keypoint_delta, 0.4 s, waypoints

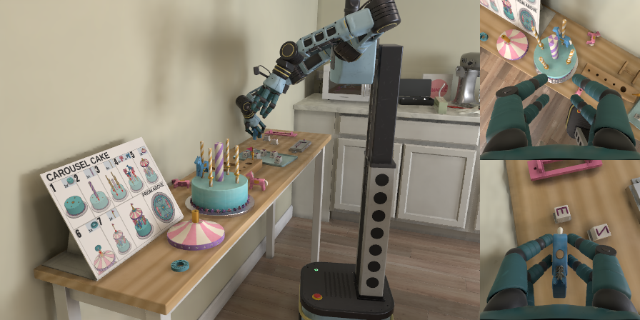R 93 563 2329, 34 81 48, 81 1 -59, 17, tips 19 -16 131, 19 17 131, -19 15 130, -19 -15 130. L 67 289 1531, -49 87 -6, -12 -1 99, 34, tips 19 25 131, 19 -25 131, -19 -25 131, -19 25 131. Base. Camera 1483, 0 29 96, 100 0 0

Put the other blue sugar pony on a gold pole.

R533452460451500506435500542t500502500i500497499m500499500r500501500 L500500500i500500500m500500500r500500500 B500500500
